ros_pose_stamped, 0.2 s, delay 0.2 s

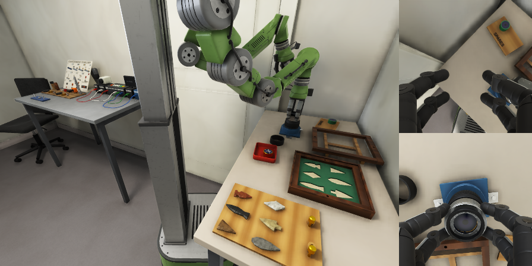R 497 103 91, 0 -1 -100, 54 84 -1, 39, tips 19 -27 145, 18 28 146, -18 27 146, -18 -27 146. L 498 269 241, 35 10 -93, 27 -96 0, 45, tips 18 31 146, 18 -31 146, -18 -31 147, -18 31 147. Base. Camera 78 -710 459, -5 87 -49, 100 3 -4
right_pose: {position: {x: 0.4966, y: 0.1034, z: 0.0907}, orientation: {x: 0.281, y: 0.960, z: -0.004, w: 0.001}}
right_gripper: {position: 0.0392}
right_thumb: {thumb_x: 0.0186, thumb_y: -0.0274, thumb_z: 0.1453}
right_index: {index_x: 0.0184, index_y: 0.0278, index_z: 0.1456}
right_middle: {middle_x: -0.0184, middle_y: 0.0274, middle_z: 0.1456}
right_ring: {ring_x: -0.0184, ring_y: -0.0268, ring_z: 0.1458}
left_pose: {position: {x: 0.4978, y: 0.2687, z: 0.2407}, orientation: {x: -0.973, y: -0.132, z: -0.186, w: 0.026}}
left_gripper: {position: 0.0454}
left_thumb: {thumb_x: 0.0184, thumb_y: 0.0306, thumb_z: 0.1463}
left_index: {index_x: 0.0184, index_y: -0.0308, index_z: 0.1463}
left_middle: {middle_x: -0.0184, middle_y: -0.0310, middle_z: 0.1467}
left_ring: {ring_x: -0.0184, ring_y: 0.0307, ring_z: 0.1467}
base: {forward: 0.0000, left: 0.0000, turn_left: 0.000}

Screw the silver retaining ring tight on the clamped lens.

right_pose: {position: {x: 0.4958, y: 0.1036, z: 0.0901}, orientation: {x: 0.287, y: 0.958, z: -0.004, w: 0.001}}
right_gripper: {position: 0.0428}
right_thumb: {thumb_x: 0.0187, thumb_y: -0.0297, thumb_z: 0.1457}
right_index: {index_x: 0.0184, index_y: 0.0299, index_z: 0.1460}
right_middle: {middle_x: -0.0184, middle_y: 0.0286, middle_z: 0.1458}
right_ring: {ring_x: -0.0184, ring_y: -0.0281, ring_z: 0.1460}
left_pose: {position: {x: 0.4976, y: 0.2688, z: 0.2408}, orientation: {x: -0.973, y: -0.132, z: -0.186, w: 0.026}}
left_index: {index_x: 0.0184, index_y: -0.0309, index_z: 0.1462}
left_middle: {middle_x: -0.0184, middle_y: -0.0301, middle_z: 0.1460}
left_ring: {ring_x: -0.0184, ring_y: 0.0297, ring_z: 0.1460}
base: {forward: 0.0000, left: 0.0001, turn_left: 0.000}
